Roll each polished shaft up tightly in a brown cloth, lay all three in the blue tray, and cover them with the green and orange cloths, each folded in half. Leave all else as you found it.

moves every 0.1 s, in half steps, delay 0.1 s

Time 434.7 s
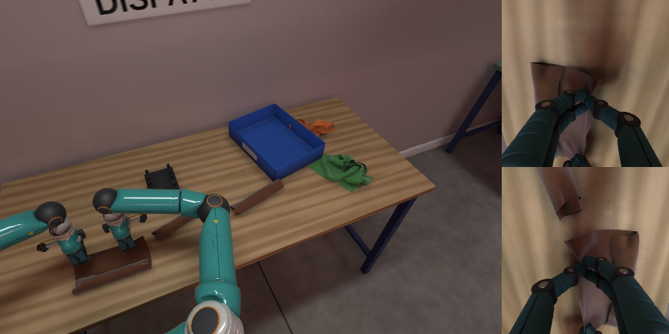C547 R403731381499600500538500408000t500493646i512504648m488505647e477683380 L371731367500600500462500592000t500508646i512495647m488496647e323659311

R506486490 L504484490
R505486488 L505484486
R506484487e504484501 L506484484
R509484484 L506484484
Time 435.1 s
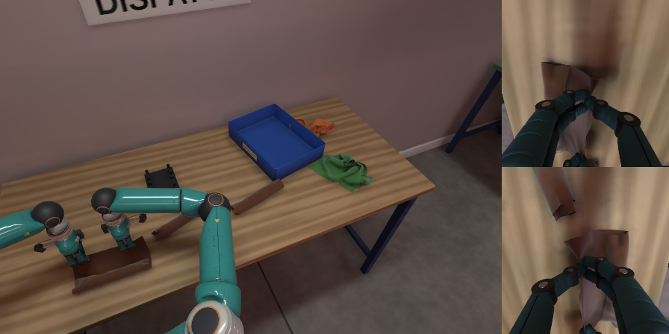C547 R404727378499600500538500408000t500493646i512504648m488505647e478681380 L372728365500600500462500592000t500508646i512495647m488496647e322657309

R507486483 L507484483
R509486481 L507486480
R509488481 L507490480
R510492480501500498500 L509492478502500501500
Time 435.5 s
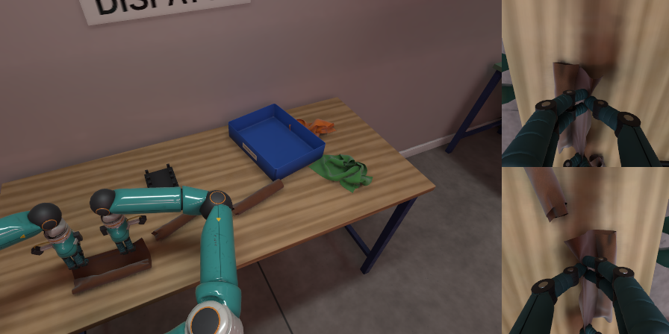C547 R406724374499600500538500408000t500493646i512504648m488505647e479679381 L373725361500600500462500592000t500508646i512495647m488496647e321656307

R510494480 L509494478
R509496478502500501500 L509496478e495486488
R509496478502500501500 L508496475502500501500
R510498480502500501500 L508498475
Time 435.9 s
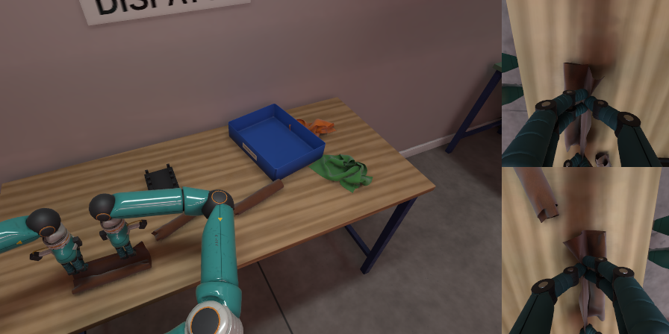C547 R408724369499600501538502408000t500493646i512504648m488505647e480679381 L375724356499600501462499592000t500508646i512495647m488496647e321653305

R510498480503500500500 L509498478503500500500
R510500480503500500500 L507500480504500501500
R509502481504500501500 L507500483504500501500
R507504483504500501500 L507502483504500501500
